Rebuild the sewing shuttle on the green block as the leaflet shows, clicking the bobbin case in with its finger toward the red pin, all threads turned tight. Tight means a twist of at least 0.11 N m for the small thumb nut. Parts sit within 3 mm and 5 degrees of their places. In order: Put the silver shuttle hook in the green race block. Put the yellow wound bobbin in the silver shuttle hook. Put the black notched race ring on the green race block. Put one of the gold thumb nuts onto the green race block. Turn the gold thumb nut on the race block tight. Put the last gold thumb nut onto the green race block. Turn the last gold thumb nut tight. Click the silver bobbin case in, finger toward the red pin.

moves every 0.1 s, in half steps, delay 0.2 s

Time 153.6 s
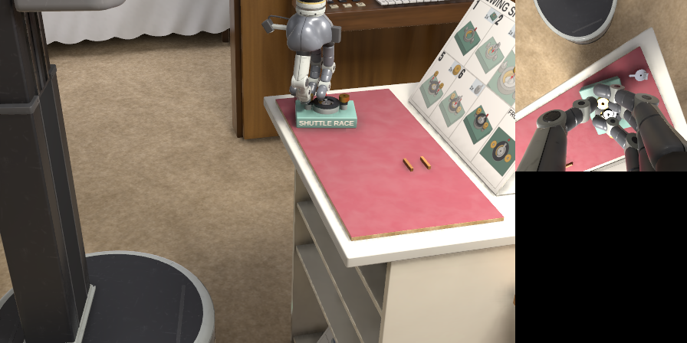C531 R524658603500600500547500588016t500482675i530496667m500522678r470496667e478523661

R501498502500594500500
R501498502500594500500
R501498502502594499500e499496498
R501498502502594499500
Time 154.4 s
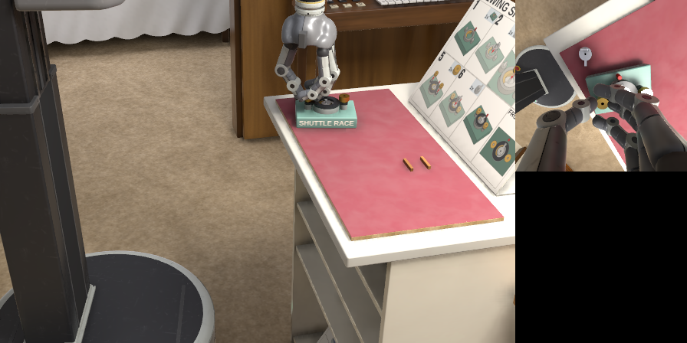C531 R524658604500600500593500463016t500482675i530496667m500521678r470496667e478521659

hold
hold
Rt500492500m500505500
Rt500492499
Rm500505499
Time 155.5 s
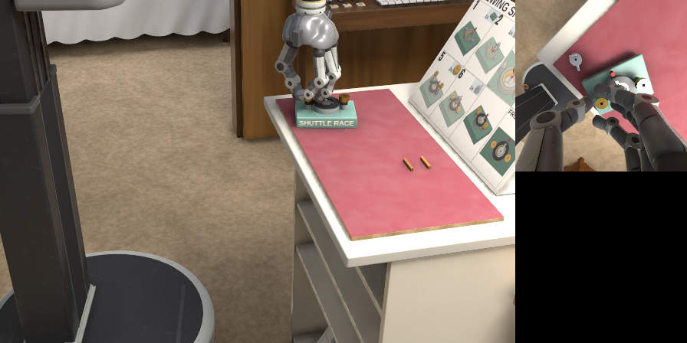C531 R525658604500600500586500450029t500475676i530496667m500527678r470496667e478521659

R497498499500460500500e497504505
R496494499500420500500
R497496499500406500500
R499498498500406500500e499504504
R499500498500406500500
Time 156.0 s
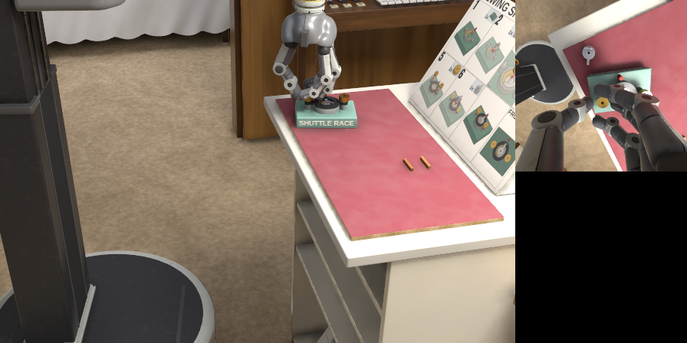C531 R524657604500600500599500487028t500475676i530496667m500527678r470496667e478521659

R500500500500406500500
R501500497500406500500e499506504
R501500497500406500500
R501500497500406500500
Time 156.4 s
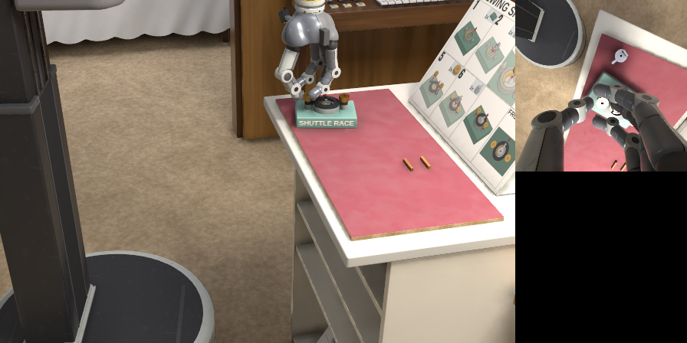C531 R524657604500600500582500557028t500475676i530496667m500527678r470496667e478521660

R502500499500406500500
R502500499500406500500e497508509
R502500499500406500500
R503500501500406500500
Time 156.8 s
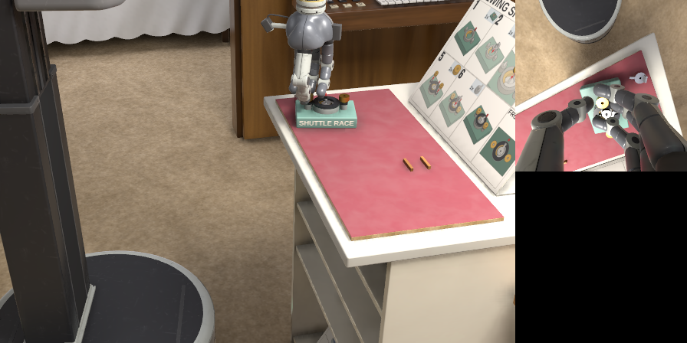C531 R524657603500600500523500597028t500475676i530496667m500527678r470496667e478522660

R502500499500406500500e497508509
R500500500499406498500
R501500502500406500500
R501498502500406500500
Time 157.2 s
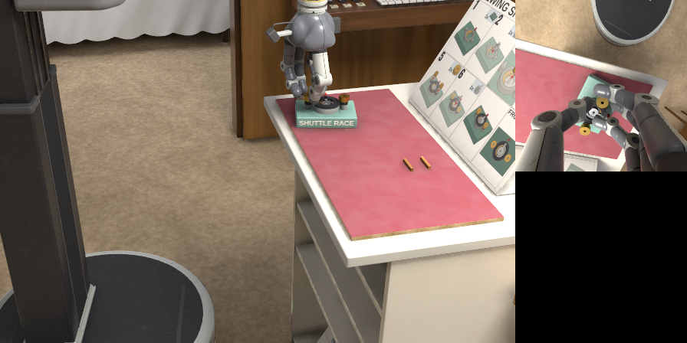C531 R525657603500600500452500588028t500475676i530496667m500527678r470496667e478524662

R500500500500406500500e496508508
R500500500500406500500e492532526
R501500502500406500500e481572552
R501500504500404500500e476582556
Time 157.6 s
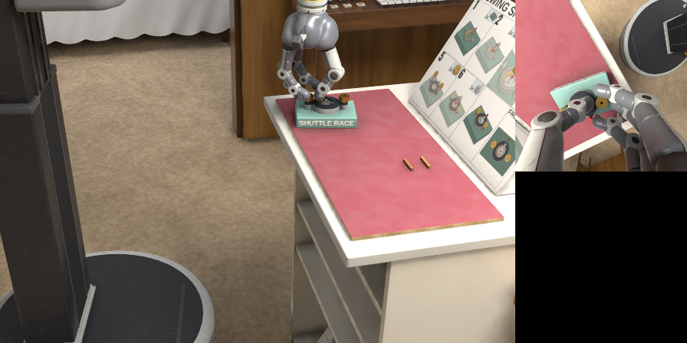C531 R525657603500600500406500533028t500475676i530496667m500527678r470496667e477525663

R499502503501402497500e482554535
R498500501502402499500
R500500500500402500500e490526516
R501500502500402500500
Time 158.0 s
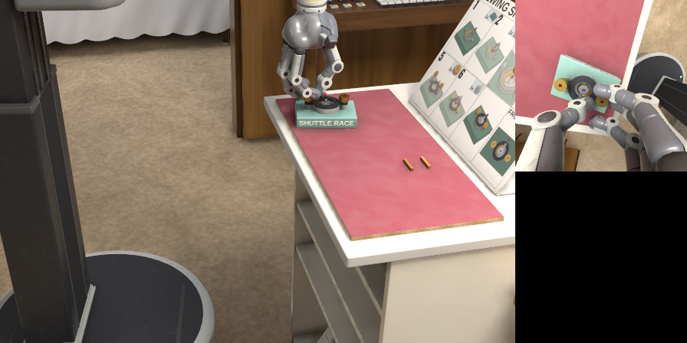C531 R525657604500600500409500459028t500475676i530496667m500527678r470496667e473539673

R498500501500402500500
R497500499500402500500e490528514
R496500501502402499500
R496500501502402499500e490534514
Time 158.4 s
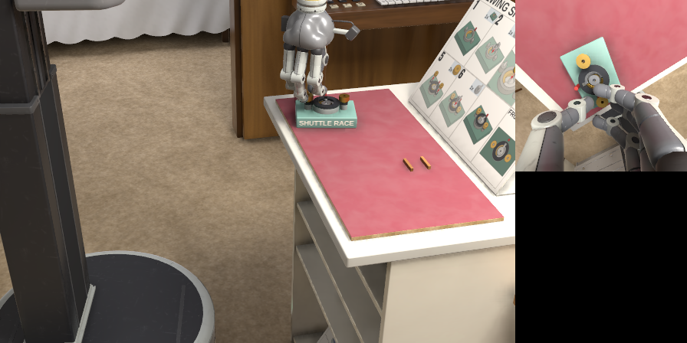C531 R525657604500600500463500407028t500475676i530496667m500527678r470496667e471545675

R497500499500402500500
R499502498500414500500
R500502500500442500500
R499502498500464500500
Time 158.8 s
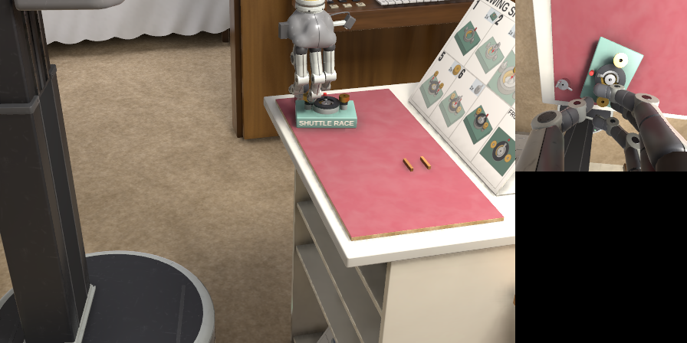C531 R524657604500600500536500407028t500475676i530496667m500527678r470496667e469553678

R497502499500472500500
R499502498500472500500
R500502500500472500500e501518502
R500502500500472500500
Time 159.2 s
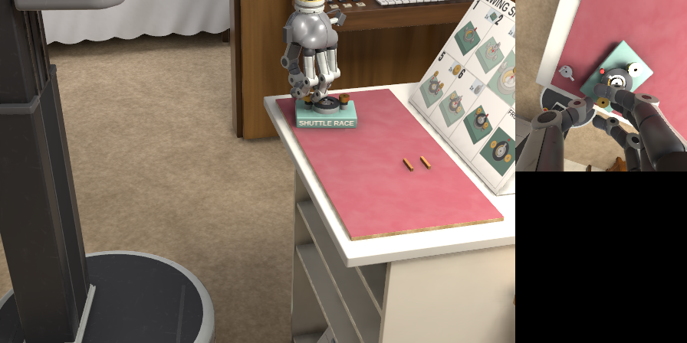C531 R524658604500600500562500422028t500475676i530496667m500527678r470496667e468556679

R498502501500472500500e489548506
R500500500502478499500e484574508
hold
R499500498500498500500
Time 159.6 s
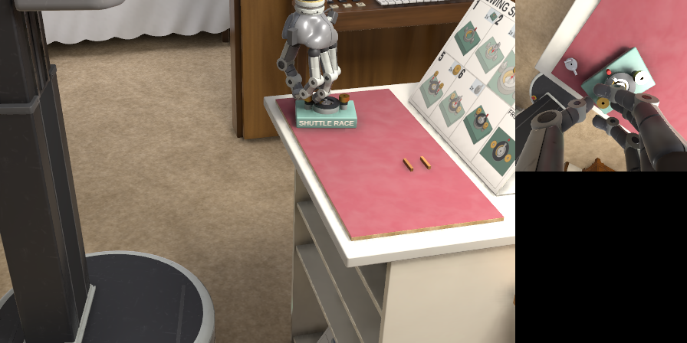C531 R524658604500600500578500437028t500475676i530496667m500527678r470496667e466562680

R499500498
hold
Rt500506500m500494500
Rm500491498
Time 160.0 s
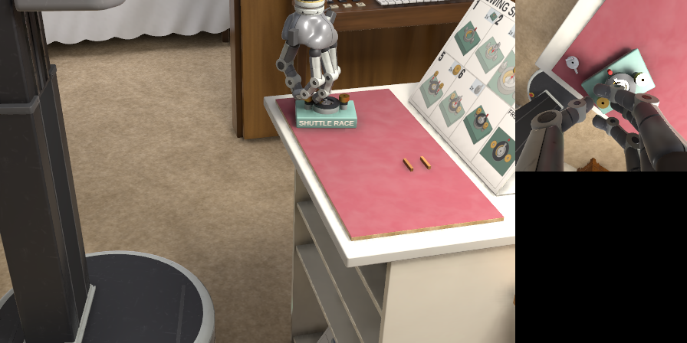C531 R524658604500600500579500439028t500475676i530496667m500527678r470496667e465568681

Rm500491498
Rm500490496
Rm500490496
Rt500502500m500490497
Rt500504500
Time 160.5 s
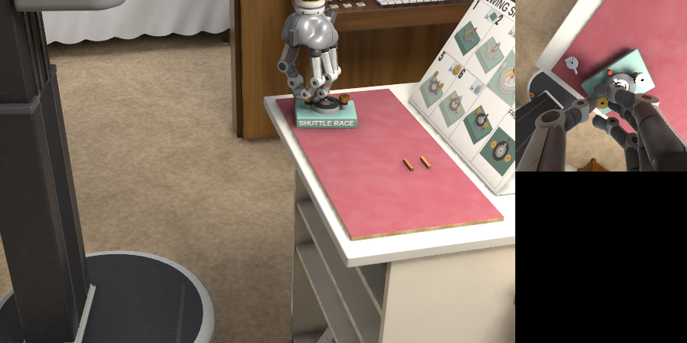C531 R524658604500600500579500439018t500480676i530496667m500521677r470496667e465568681

Rt500505500
Rt500506500
Rt500506499
Rt500505498
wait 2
R500500500500544500500
R501500502500588500500
R501500502500602500500e511458494
R503500501500604500500
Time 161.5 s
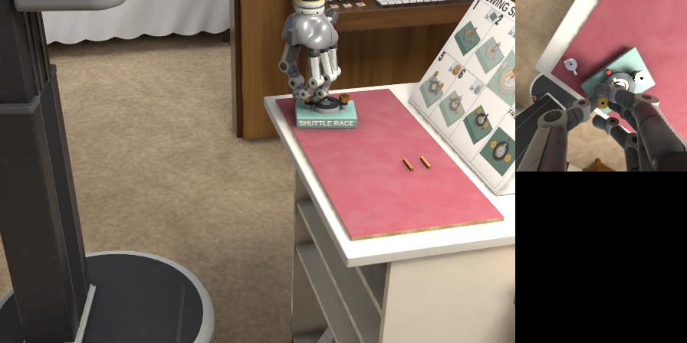C531 R524658604500600500570500429016t500482676i530496667m500522678r470496667e466566681

R502500499500604500500
R502500499500602500500e508464493
R502500499500602500500
R502500499498600501500
